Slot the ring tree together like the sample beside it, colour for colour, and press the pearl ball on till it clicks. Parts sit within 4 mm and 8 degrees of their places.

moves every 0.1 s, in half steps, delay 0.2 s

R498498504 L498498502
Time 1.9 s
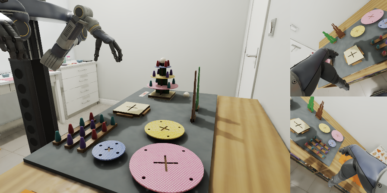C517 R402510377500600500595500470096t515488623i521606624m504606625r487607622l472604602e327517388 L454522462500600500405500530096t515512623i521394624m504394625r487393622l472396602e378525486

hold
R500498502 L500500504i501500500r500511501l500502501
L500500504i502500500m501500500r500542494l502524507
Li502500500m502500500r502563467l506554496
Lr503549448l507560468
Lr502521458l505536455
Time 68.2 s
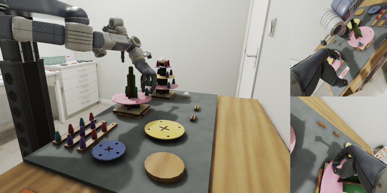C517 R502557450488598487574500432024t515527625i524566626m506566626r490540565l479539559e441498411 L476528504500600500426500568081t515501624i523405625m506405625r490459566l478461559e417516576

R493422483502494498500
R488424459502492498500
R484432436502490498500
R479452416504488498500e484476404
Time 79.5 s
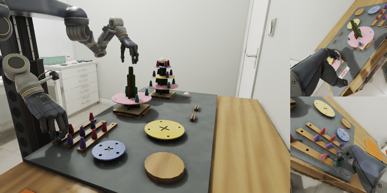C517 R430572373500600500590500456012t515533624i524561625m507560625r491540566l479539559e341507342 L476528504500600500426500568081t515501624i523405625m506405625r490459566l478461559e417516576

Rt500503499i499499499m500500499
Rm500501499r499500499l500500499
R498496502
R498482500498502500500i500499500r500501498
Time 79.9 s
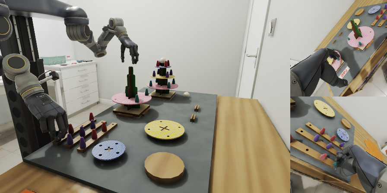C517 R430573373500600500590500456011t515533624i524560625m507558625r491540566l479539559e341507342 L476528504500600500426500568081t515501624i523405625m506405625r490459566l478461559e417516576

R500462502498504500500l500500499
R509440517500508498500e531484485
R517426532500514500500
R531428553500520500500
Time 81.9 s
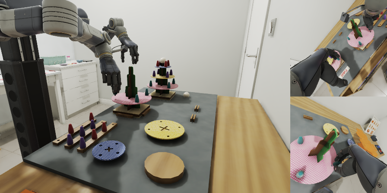C517 R466553436500600499545500411011t515533624i524560625m507559625r490541564l479540558e438486386 L476528504500600500426500568081t515501624i523405625m506405625r490459566l478461559e417516576

hold
hold
R498504500
R498512498e501492508
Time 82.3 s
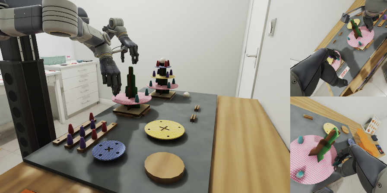C517 R466553436500600500545500411011t515533624i524560625m507559625r490541564l479540558e438486386 L476528504500600500426500568081t515501624i523405625m506405625r490459566l478461559e416516575

R498516498e501486506
R498512498e501492506
R498510500e502498504
R496512500e502502504
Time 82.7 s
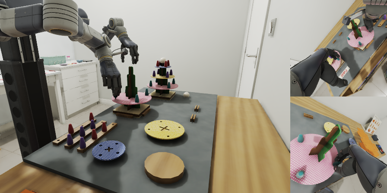C517 R467556436500600500545500411011t515533624i524560625m507559625r490541564l479540558e439485387 L476528504500600500426500568081t515501624i523405625m506405625r490459566l478461559e417516576

R498508500
hold
hold
hold
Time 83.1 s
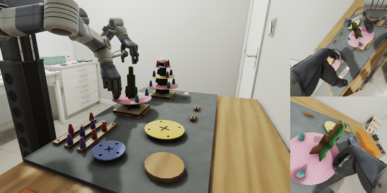C517 R467558436500600500545500411011t515533624i524560625m507559625r490541564l479540558e439484388 L476528504500600500426500568081t515501624i523405625m506405625r490459566l478461559e416516575

R496498498t501501500
Rt500501500i500499500
Rt500499500i500502500m500502500
Rt500497500i500503500m500503500
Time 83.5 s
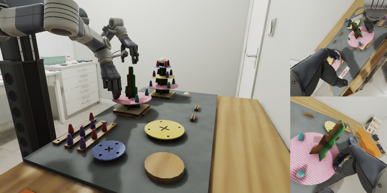C517 R466558436500600500545500411012t515533624i524560625m507559625r490541564l479540558e439485388 L476528504500600500426500568081t515501624i523405625m506405625r490459566l478461559e416516575

Rt500496500i500504500m500504500
Rt500496500i500504500m500504500r500500501l500500501
Rm500504500
Rr500500502l500500501
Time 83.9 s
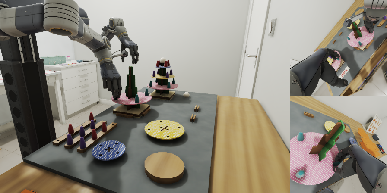C517 R466558436500600500545500411018t515530624i524564625m507563625r490541564l479540558e439484388 L476528504500600500426500568081t515501624i523405625m506405625r490459566l478461559e416516575

R498488500l500500501
R498468500e498476500
R501454494500502500500m500499500e496456502
R505454486502506502500e492448497
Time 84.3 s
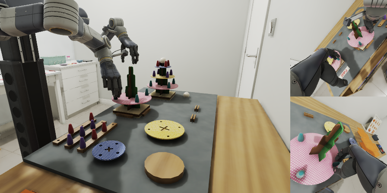C517 R467556436500600500545500411023t515528624i524566625m507566625r490541565l478540559e439484388 L476528504500600500426500568081t515501624i523405625m506405625r490459566l478461559e416516575

R517466469508516503500e486458479
R533484443514528505500e480482454
R545496422518538506500e477504442
R550506412520544504500e477514444
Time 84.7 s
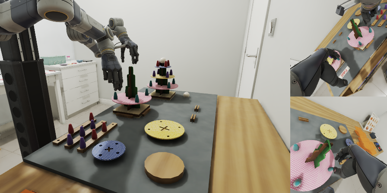C517 R470548431499600504537504407022t515528624i524566625m507565625r490541566l478540559e437474386 L476528504500600500426500568081t515501624i523405625m506405625r490459566l478461559e417516576

R548512412520546504500
R547514418522548502500
R545514422522548498500
R543518421520548496500
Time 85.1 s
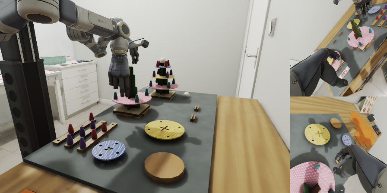C517 R480549415498599517509517402022t515528624i524566625m507565625r490541566l478540559e432477373 L476528504500600500426500568081t515501624i523405625m506405625r490459566l478461559e417516575

R541520421521548494500e486524475
R541520419521548494500
R543522419521546492500
R545528420519546488500
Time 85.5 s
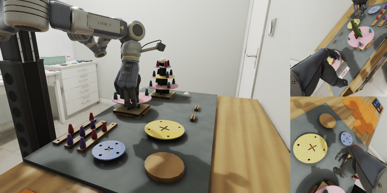C517 R492553397511594534470535411022t515528624i524566625m507565625r490541566l478540559e428483366 L476528504500600500426500568081t515501624i523405625m506405625r490459566l478461559e416516575

R541534423515544487500
R532540437513536489500
R522542458509524493500
R510540481502512496500
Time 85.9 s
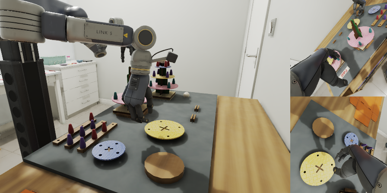C517 R502560380530587539447549431022t515528624i524566625m507565625r490541566l478540559e426491363 L476528504500600500426500568081t515501624i523405625m506405625r490459566l478461559e416516575

R500530496500504498500
R498514500
hold
hold
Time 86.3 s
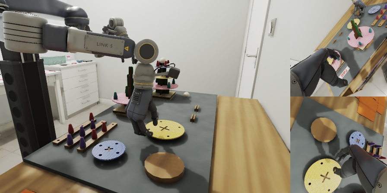C517 R505568376535585539442553438022t515528624i524566625m507565625r490541566l478540559e426497364 L476528504500600500426500568081t515501624i523405625m506405625r490459566l478461559e416516575

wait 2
R498514502
R500530504500500498500
R500532504
R500522502
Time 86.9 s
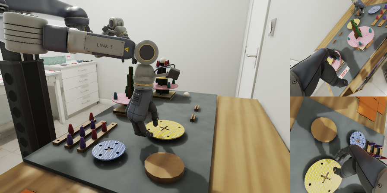C517 R505569376535585539442553437022t515528624i524566625m507565625r490541566l478540559e426497365 L476528504500600500426500568081t515501624i523405625m506405625r490459566l478461559e416516575

R502512504
R505504508
R509502513
R511500513502500498500
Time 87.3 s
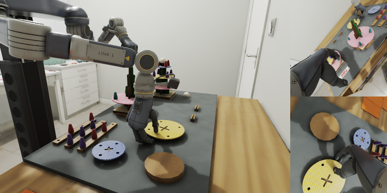C517 R505575377536585539443553438022t515528624i524566625m507565625r490541566l478540559e427501366 L476528504500600500426500568081t515501624i523405625m506405625r490459566l478461559e416516575

R505496508511500489500
R496494500522500480500m500501500
R491492491526500474500t501507498i500497499m499498499e447514439
R489492491528500474500t502515496i499492498m499494498r500500497l501500498e446520447
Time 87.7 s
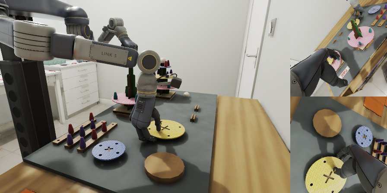C517 R508575380537584540444555438022t515528624i524565625m507565625r490541566l478540559e427501367 L476528504500600500426500568081t515501624i523405625m506405625r490459566l478461559e416516575

R491494493528500474500t502522493i498489497m499490497e448530457
R493496493528500474500m500492497r500500497l501500497e447536465
R493498493526500474500t501513494i499492497m500493497r500500497e446538471
R493498493526500474500t501514494i499492497m500493497l500500498
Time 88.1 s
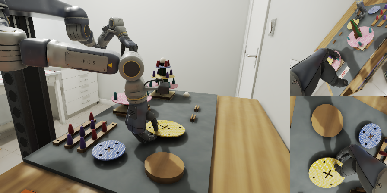C517 R507572379552563557457577453003t516541621i523559624m506559623r490541563l479540558e415506355 L476528504500600500426500568081t515501624i523405625m506405625r490459566l478461559e416516575

R490500495526500474500t501515494i499490497m500492498r500500497l500500498
R492500495524500476500l500501498
R494500495515500485500t502517493i499490497m499492497r499500497l500501498
R498500500t502519492i499490497m499492497l500501498
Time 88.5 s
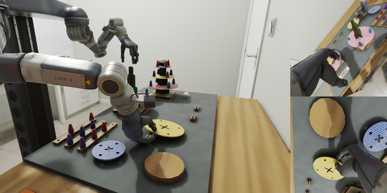C517 R506572378562540567473592471000t516543621i522557623m506557622r491541560l479540555e404515350 L476528504500600500426500568081t515501624i523405625m506405625r490459566l478461559e417516576

Rt502520491i499490497r500501498l500501498 L500500500
Ri498489496m500492497l500501498
hold
Rt502521490i498488496m499491496r499501499
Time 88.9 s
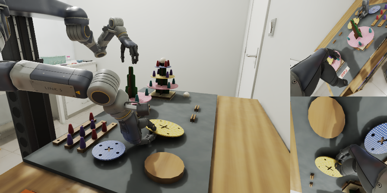C517 R506571377565531570479595477000t517542622i523556624m506555623r490541557l478541552e400519350 L476528504500600500426500568081t515501624i523405625m506405625r490459566l478461559e417516575

hold
hold
hold
R498484500504500496500
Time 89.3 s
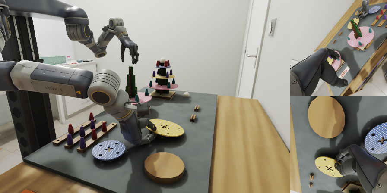C517 R506571377565531570479595477000t517542622i523556625m506555623r490542556l478542551e401519350 L476528504500600500426500568081t515501624i523405625m506405625r490459566l478461559e417516576

R496468500509500493500
R496460498511500491500
R496460500511500489500
R498462498509500491500e489496493
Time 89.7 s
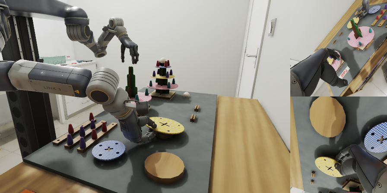C517 R506568377565528570481596479000t516542622i523555625m505555623r490542556l478542551e399519349 L476528504500600500426500568081t515501624i523405625m506405625r490459566l478461559e417516576

R498468500509500493500
R498480500
R496494500502500498500
R498498500
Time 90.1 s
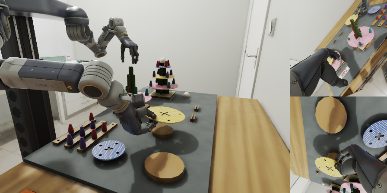C517 R506560377567518572488598486000t516542622i523555625m505555623r490542556l478542551e396519348 L476528504500600500426500568081t515501624i523405625m506405625r490459566l478461559e417516576

hold
hold
Rt501523489r500501500
hold
R498500502
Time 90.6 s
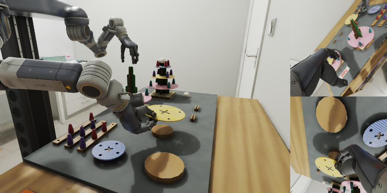C517 R506559377567517572488598487000t516542622i523555625m505555623r490542556l478542551e396519348 L476528504500600500426500568081t515501624i523405625m506405625r490459566l478461559e417516575

hold
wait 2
R495472510500498498500 L499478484498498502500t500490500i500508500m500508500e539502493
R494446520500496498500i498489495m500492497 L503458462494492503500t500487500i500512500m500512500e571490490
R491432533500494498500 L508454436490486505500t500487500i500512500m500512500e591464490
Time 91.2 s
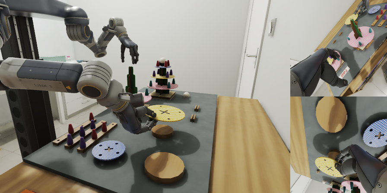C517 R506559377567517572488598487000t516542622i523555625m505555623r490543556l478542551e396519348 L476528504500600500426500568081t515501624i523405625m506405625r490459566l478461559e417516575

R488428547500492498500 L509456418487484507500t500499500i501500500m500501500e602444483
R485428555500492498500 L508458408485482507500t501486499i500506500m500506499r500500499e605440473
R483430557500492496500 L508462404485480507500t500498500i500504500m500504500r500501500
R479434558500490496500 L509468402483478507500t500498500i500505500m500505500
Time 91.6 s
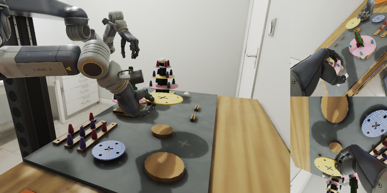C517 R504546385564517575490599487000t516542622i524555624m506555624r490543556l478542551e396514345 L478519491496600493421501561057t515488624i524417626m506417625r490459566l478461559e435509573

R475436560500490496500 L509470402482478504500t500489498i500506499m500506499r500500499
R463442561500490496500e497476492 L509472402482478504500t502472494i499513498m500513497r500500497l501500498
R449450558500490496500e483478486 L509476402484478505500t500503500i500499500m500500501r500500501l501500501
R435462551500490496500 L508482404486480503500i500495501
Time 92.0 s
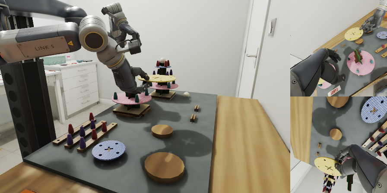C517 R500532398559515579493599486000t516542622i524555624m506555624r490543556l478542551e396509344 L480512469494598481412504548044t515481624i524423625m506422625r490460566l478461559e457498563

R424474541502490498500 L508490412486484501500t499517503e553468424
R418486537502492498500 L504502434490488501500m500498500
R418496537500492496500 L501514462492492499500
R434500542500492498500e466506493 L499512484
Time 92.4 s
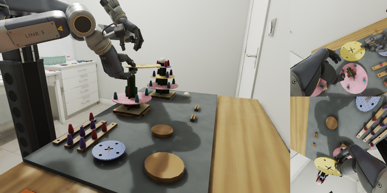C517 R489524408555514582496599485000t516542622i524555624m506555624r490543556l478542551e390506341 L483508450494595471407505536042t515481624i523423625m506424626r490460566l479461560e472489546

R456500546500494498500
R487500551500496498500
R511500553
R524498548500498500500
